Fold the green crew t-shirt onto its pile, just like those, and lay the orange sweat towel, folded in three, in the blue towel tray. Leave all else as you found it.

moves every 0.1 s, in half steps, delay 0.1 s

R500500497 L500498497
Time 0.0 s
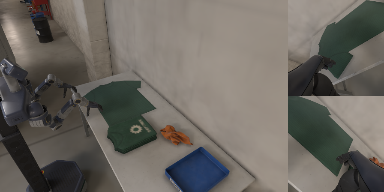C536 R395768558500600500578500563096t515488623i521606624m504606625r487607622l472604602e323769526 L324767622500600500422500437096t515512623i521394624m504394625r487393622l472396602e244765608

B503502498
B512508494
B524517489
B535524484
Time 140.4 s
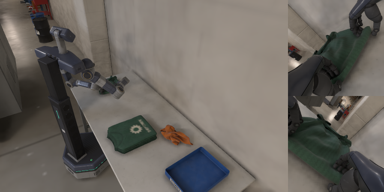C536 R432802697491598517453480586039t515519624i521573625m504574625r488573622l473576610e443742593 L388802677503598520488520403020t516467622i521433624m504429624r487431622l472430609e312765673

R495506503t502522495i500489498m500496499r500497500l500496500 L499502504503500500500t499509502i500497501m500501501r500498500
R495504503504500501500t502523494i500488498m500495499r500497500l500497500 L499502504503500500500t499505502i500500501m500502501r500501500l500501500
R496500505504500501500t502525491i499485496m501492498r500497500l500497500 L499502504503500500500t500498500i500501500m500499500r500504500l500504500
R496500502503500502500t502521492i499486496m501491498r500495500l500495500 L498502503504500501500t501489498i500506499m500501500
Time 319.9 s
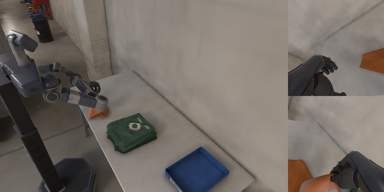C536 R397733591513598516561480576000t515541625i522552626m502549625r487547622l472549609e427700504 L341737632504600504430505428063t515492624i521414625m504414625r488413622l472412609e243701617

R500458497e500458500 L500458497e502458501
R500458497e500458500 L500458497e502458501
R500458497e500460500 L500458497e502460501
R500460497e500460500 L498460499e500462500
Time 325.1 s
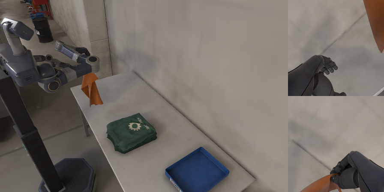C536 R385668608530593522575463555000t515541625i522552626m502549625r487547622l472549609e415648542 L321731657513599506409514461063t515492624i521414625m504414625r488413622l472412609e225669605

hold
hold
hold
hold
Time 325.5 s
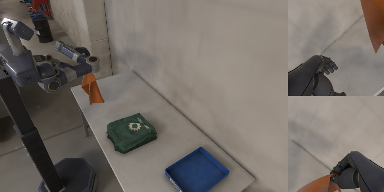C536 R385668608530593522575463555000t515541625i522552626m502549625r487547622l472549609e415648542 L321731657513599506409514461063t515492624i521414625m504414625r488413622l472412609e225669605

hold
hold
hold
hold
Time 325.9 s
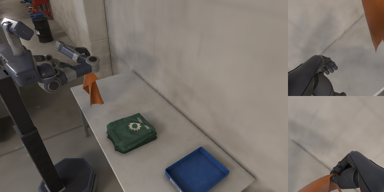C536 R386668608530593522575463555000t515541625i522552626m502549625r487547622l472549609e415648542 L321731657513599506409514461063t515492624i521414625m504414625r488413622l472412609e225669605

hold
hold
hold
hold
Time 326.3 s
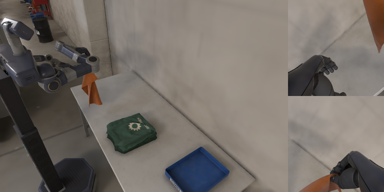C536 R385668608530593522575463555000t515541625i522552626m502549625r487547622l472549609e415648542 L321731657513599506409514461063t515492624i521414625m504414625r488413622l472412609e225669605

hold
hold
hold
hold
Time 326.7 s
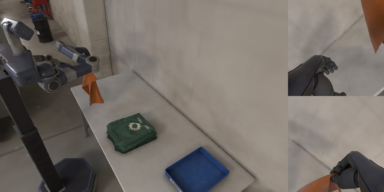C536 R385668608530593522575463555000t515541625i522552626m502549625r487547622l472549609e415648542 L321731657513599506409514461063t515492624i521414625m504414625r488413622l472412609e225669605

hold
hold
hold
hold
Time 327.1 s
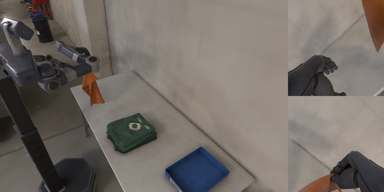C536 R385668608530593522575463555000t515541625i522552626m502549625r487547622l472549609e415648542 L321731657513599506409514461063t515492624i521414625m504414625r488413622l472412609e225669605

hold
hold
hold
hold
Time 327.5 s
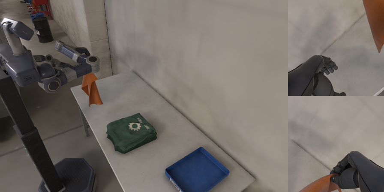C536 R385668608530593522575463555000t515541625i522552626m502549625r487547622l472549609e415648542 L321731657513599506409514461063t515492624i521414625m504414625r488413622l472412609e225669605

hold
hold
hold
hold
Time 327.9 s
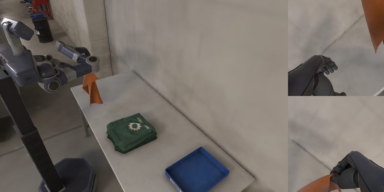C536 R385668608530593522575463555000t515541625i522552626m502549625r487547622l472549609e415648542 L321731657513599506409514461063t515492624i521414625m504414625r488413622l472412609e225669605

hold
hold
hold
hold
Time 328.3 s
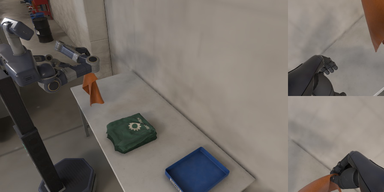C536 R385668608530593522575463555000t515541625i522552626m502549625r487547622l472549609e415648542 L321731657513599506409514461063t515492624i521414625m504414625r488413622l472412609e225669605

hold
hold
hold
hold
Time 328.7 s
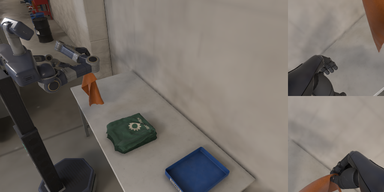C536 R385668608530593522575463555000t515541625i522552626m502549625r487547622l472549609e415648542 L321731657513599506409514461063t515492624i521414625m504414625r488413622l472412609e225669605

hold
hold
hold
hold
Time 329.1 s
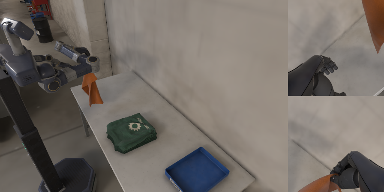C536 R385668608530593522575463555000t515541625i522552626m502549625r487547622l472549609e415648542 L321731657513599506409514461063t515492624i521414625m504414625r488413622l472412609e225669605

hold
hold
hold
hold
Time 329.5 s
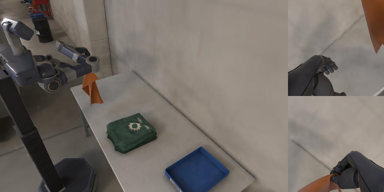C536 R385668608530593522575463555000t515541625i522552626m502549625r487547622l472549609e415648542 L321731657513599506409514461063t515492624i521414625m504414625r488413622l472412609e225669605

hold
hold
hold
hold
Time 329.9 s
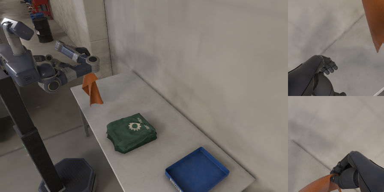C536 R385668608530593522575463555000t515541625i522552626m502549625r487547622l472549609e415648542 L321731657513599506409514461063t515492624i521414625m504414625r488413622l472412609e225669605

hold
hold
hold
hold
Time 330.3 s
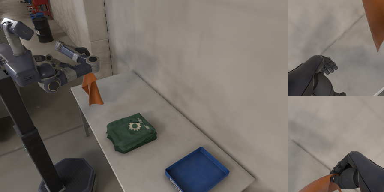C536 R385668608530593522575463555000t515541625i522552626m502549625r487547622l472549609e415648542 L321731657513599506409514461063t515492624i521414625m504414625r488413622l472412609e225669605

hold
hold
hold
hold
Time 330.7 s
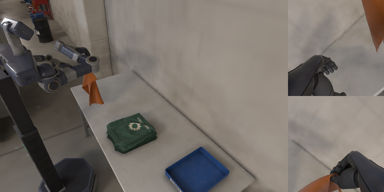C536 R385668608530593522575463555000t515541625i522552626m502549625r487547622l472549609e415648542 L321731657513599506409514461063t515492624i521414625m504414625r488413622l472412609e225669605

hold
hold
hold
hold
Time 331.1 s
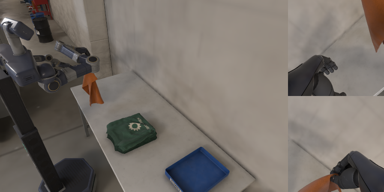C536 R385668608530593522575463555000t515541625i522552626m502549625r487547622l472549609e415648542 L321731657513599506409514461063t515492624i521414625m504414625r488413622l472412609e225669605

hold
hold
hold
hold
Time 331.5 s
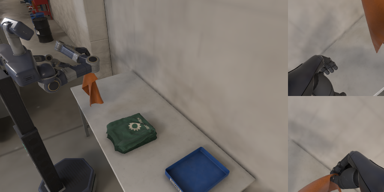C536 R385668608530593522575463555000t515541625i522552626m502549625r487547622l472549609e415648542 L321731657513599506409514461063t515492624i521414625m504414625r488413622l472412609e225669605

hold
hold
hold
hold
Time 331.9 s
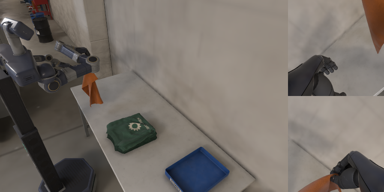C536 R385668608530593522575463555000t515541625i522552626m502549625r487547622l472549609e415648542 L321731657513599506409514461063t515492624i521414625m504414625r488413622l472412609e225669605

hold
R506506502 L500500497
R511516509e504496495 L501502498
R516526515e506488492 L503506500
R522530520e506496492 L506508499
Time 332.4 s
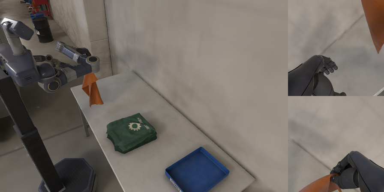C536 R387671611530593522575463555000t515541625i522552626m502549625r487547622l472549609e416647541 L321732657513599506409514461063t515492624i521414625m504414625r488413622l472412609e225669606

R527534521 L506508499
R528538522 L504508498
R527538524502498501500 L502510497
R528538522 L502510497500500503500
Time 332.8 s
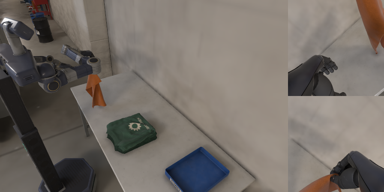C536 R394680617530593522575463555000t515541625i522552626m502549625r487547622l472549609e417651539 L322734657513599505409514461063t515492624i521414625m504414625r488413622l472412609e226670606

R527540521500498500500 L504508495
R528540522500498500500e506514492 L504508495
R528538522499498502500e507514491 L502508494499500502500
R528538522500496503500e503532492 L502508494
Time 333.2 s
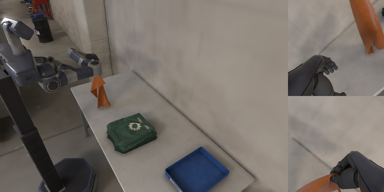C536 R400689622529593521574464556000t515541625i522552626m502549625r487547622l472549609e418655538 L322736657511599505409512461063t515492624i521414625m504414625r488413622l472412609e227671607

R528540522 L505510494
R530540521500498500500 L505510494
R528540519500498500500 L505510494500500503500
R528538519500498500500 L504510495
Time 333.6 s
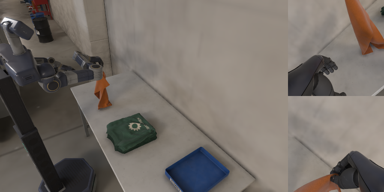C536 R406698628528594521574465558000t515541625i522552626m502549625r487547622l472549609e419662537 L323739656510599505408511461063t515492624i521414625m504414625r488413622l472412609e228672608

R530538521500498503500 L502510494
R528538522502498501500 L503510492499500502500e507502508
R527540521500496500500 L505510494e509498512
R527540521 L505510494
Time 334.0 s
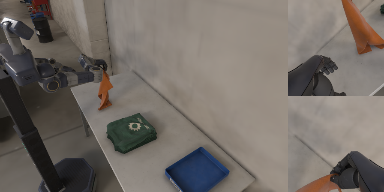C536 R412707633526594521573466560000t515541625i522552626m502549625r487547622l472549609e418666537 L324742656509600504408510461063t515492624i521414625m504414625r488413622l472412609e229672610

R530540521e492510507 L505510494
R527540521503498500500 L506512492499500502500
R527538521503496500500 L506512492
R527540521500496500500 L506512492
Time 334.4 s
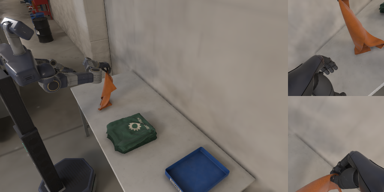C536 R419718640526594522571466561000t515541625i522552626m502549625r487547622l472549609e416669538 L325745655508600503408509461063t515492624i521414625m504414625r488413622l472412609e230673610

R530540521500496500500 L508512493502500501500
R528538519 L508512493500500503500
R527540521503498500500 L508512493
R527538521503496500500 L506512492
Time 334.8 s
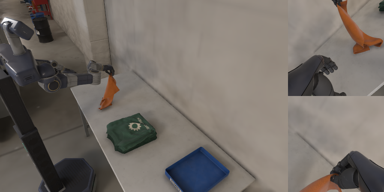C536 R425726645526594523570466562000t515541625i522552626m502549625r487547622l472549609e413673540 L327748654507600503408508461063t515492624i521414625m504414625r488413622l472412609e232675612

R524536518e479508517 L507512491
R523530516500498500500 L507510491
R519524512 L505508494499500502500
R512518507 L504506495
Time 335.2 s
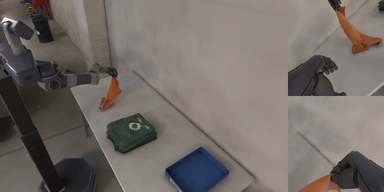C536 R430733649525594523569466564000t515541625i522552626m502549625r487547622l472549609e408675543 L328751653507600503408507461063t515492624i521414625m504414625r488413622l472412609e233677612

R506510502
hold
hold
hold
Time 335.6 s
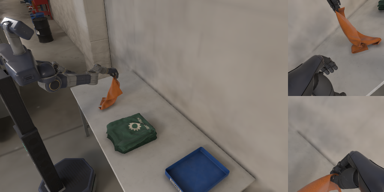C536 R431735650525594523569466564000t515541625i522552626m502549625r487547622l472549609e407676544 L329751653506600502408507461063t515492624i521414625m504414625r488413622l472412609e233677612

hold
hold
hold
R498496499
